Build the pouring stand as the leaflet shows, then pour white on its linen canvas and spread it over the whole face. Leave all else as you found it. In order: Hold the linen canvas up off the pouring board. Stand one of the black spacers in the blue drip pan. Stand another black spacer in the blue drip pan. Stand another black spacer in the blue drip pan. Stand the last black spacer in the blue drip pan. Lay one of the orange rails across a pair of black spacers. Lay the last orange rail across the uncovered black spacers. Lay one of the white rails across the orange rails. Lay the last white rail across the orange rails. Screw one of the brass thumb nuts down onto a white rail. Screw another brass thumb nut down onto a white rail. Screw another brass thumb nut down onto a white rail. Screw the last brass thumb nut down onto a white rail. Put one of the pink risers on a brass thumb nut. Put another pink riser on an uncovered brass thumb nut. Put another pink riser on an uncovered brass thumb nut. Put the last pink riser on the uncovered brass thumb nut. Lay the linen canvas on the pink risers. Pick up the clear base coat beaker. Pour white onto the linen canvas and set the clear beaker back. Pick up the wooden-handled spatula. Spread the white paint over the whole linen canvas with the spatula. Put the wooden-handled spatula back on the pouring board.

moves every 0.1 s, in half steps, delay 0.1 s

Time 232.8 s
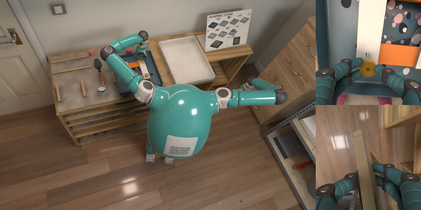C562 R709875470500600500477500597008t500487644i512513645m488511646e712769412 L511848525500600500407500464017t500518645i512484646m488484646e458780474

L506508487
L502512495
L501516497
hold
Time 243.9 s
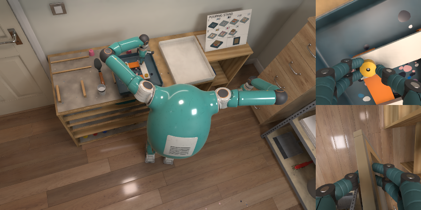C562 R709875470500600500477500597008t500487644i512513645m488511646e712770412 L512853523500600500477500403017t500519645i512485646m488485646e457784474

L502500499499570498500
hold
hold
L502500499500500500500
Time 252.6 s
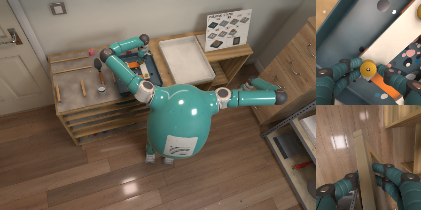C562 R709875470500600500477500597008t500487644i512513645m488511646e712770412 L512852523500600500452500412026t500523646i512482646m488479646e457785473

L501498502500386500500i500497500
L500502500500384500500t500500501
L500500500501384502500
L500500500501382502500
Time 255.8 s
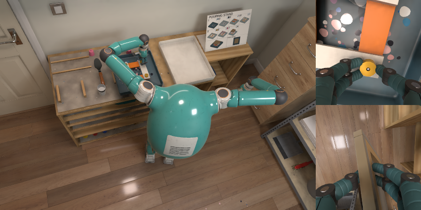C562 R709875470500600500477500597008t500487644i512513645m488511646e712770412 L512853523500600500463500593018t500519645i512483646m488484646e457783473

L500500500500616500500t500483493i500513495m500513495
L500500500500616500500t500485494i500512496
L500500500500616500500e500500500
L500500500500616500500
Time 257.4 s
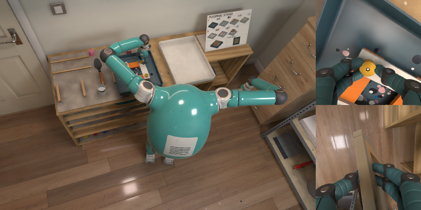C562 R709875470500600500477500597008t500487644i512513645m488511646e712770412 L512853523500600500567500426017t500518645i512484646m488485646e457785474

L501500502500566500500
L503498501502566499500
L502498499499566498500
L502498499499566498500
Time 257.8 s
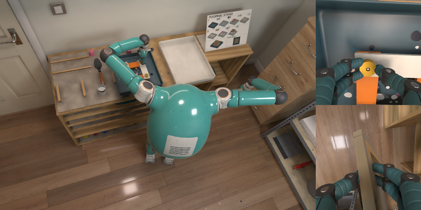C562 R709875470500600500477500597008t500487644i512513645m488511646e712769412 L512853523500600500525500403016t500518645i512484646m488485646e457784474

L503498501500566500500
L502498499500566500500
L502498499499564498500
L502498499499550498500
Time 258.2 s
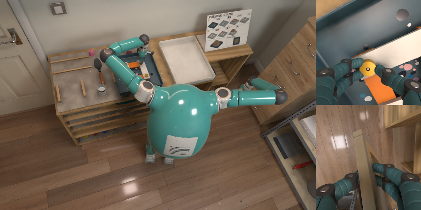C562 R709875470500600500477500597008t500487644i512513645m488511646e712769412 L512853523500600500478500402016t500518645i512484646m488485646e457785474

L502498499500534500500
L502498499500526500500
L502498499500524500500
L500500500500500500500
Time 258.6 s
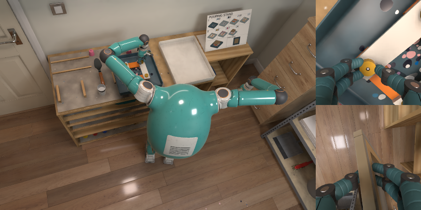C562 R709875470500600500477500597008t500487644i512513645m488511646e712769412 L512853523500600500452500412016t500518645i512484646m488486646e457785473

L502500499500490500500
hold
hold
hold
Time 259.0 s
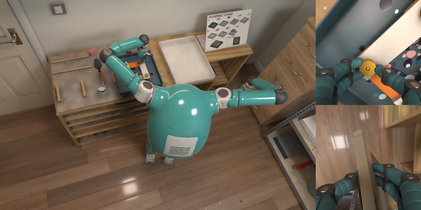C562 R709875470500600500477500597008t500487644i512513645m488511646e712769412 L512853523500600500453500412016t500518645i512484646m488486646e457785473

Lt500479491i500515495m500514494
Lt500490497i500507498m500507498
Lt500501500i500499500m500499500
Lt500502500i500498500m500498500
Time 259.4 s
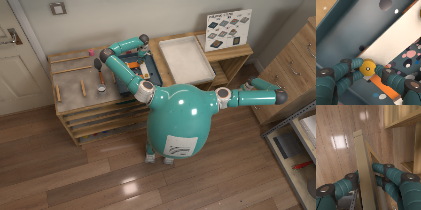C562 R709875470500600500477500597008t500487644i512513645m488511646e712769412 L512853523500600500452500412017t500519645i512483646m488486646e457785473

Lt500503500i500497500m500497500
Lt500503500i500496500m500496500
Lt500510500i500490500m500487500
Lt500510500i500489500m500483500
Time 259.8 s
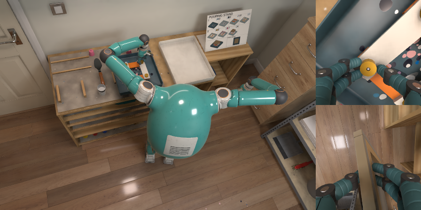C562 R709875470500600500477500597008t500487644i512513645m488511646e712769412 L512853523500600500452500412025t500523645i512480646m488482646e457785473

Lt500507500m500483499
Lt500503500m500487499
L498500501m500495500
L499486503m500502501
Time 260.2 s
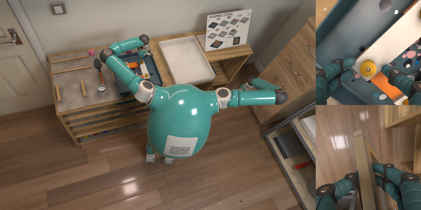C562 R709875470500600500477500597008t500487644i512513645m488511646e712769412 L512853523500600500452500412047t500532645i512470646m488464646e457785473

L500468506500496500500m500505501
L505460530500478500500
L507466559500456500500m500503500
L513480579500434500500
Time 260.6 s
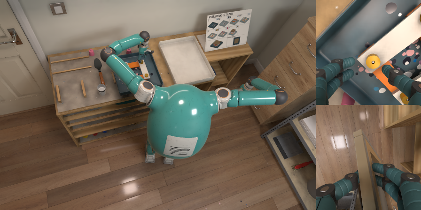C562 R709875470500600500477500597008t500487644i512513645m488511646e712769412 L512847527500600500462500407046t500532645i512470646m488468647e458783474

L513492585500418500500
L513498591501410502500
L513500596501408502500
L516500599503408501500
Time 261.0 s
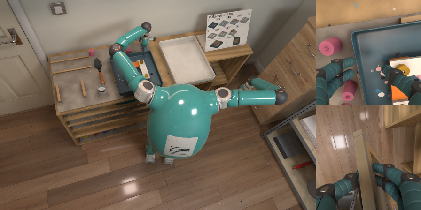C562 R709875470500600500477500597008t500487644i512513645m488511646e712769412 L515845546500600499522499402045t500532645i512470646m488469647e469785484

L513502596503412501500
L510506577503430501500
L506516551503452501500
L504514526503474501500
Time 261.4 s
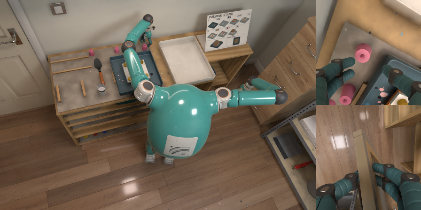C562 R709875470500600500477500597008t500487644i512513645m488511646e712769412 L518846564500600499571499430045t500532645i512470646m488469647e488787494

L500506511
L499500503
hold
hold
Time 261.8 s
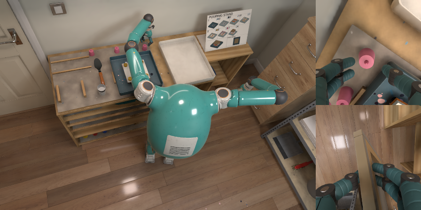C562 R709875470500600500477500597008t500487644i512513645m488511646e712769412 L518847566500600500576500435045t500532645i512470646m488469647e492788496

hold
hold
L498500501
hold
Rt500520490i500483493
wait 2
L497516499
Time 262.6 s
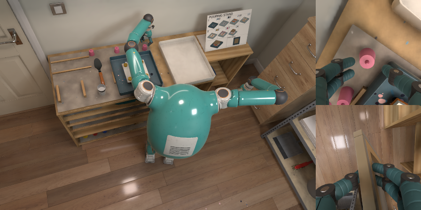C562 R709875470500600500477500597008t500487644i512513645m488511646e712769412 L518847566500600500576500435045t500532645i512470646m488469647e492788496

L497532499
L497544499
L498544501
L497540499
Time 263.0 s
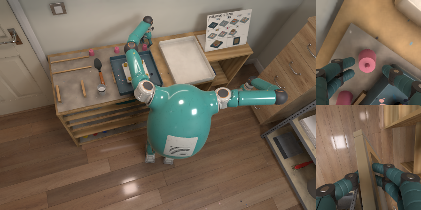C562 R709875470500600500477500597008t500487644i512513645m488511646e712769412 L517853566500600500576500435045t500532645i512470646m488469647e492791496

L499528498
L502514499
hold
hold
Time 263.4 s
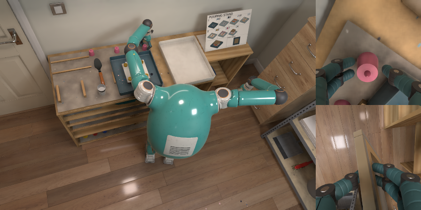C562 R709875470500600500477500597008t500487644i512513645m488511646e712769412 L517859566500600500576500435045t500532645i512470646m488469647e492794495

hold
Lt500495500i500504500m500505500
hold
Lt500495500i500504500m500505500
Lt500495500i500504500m500505500
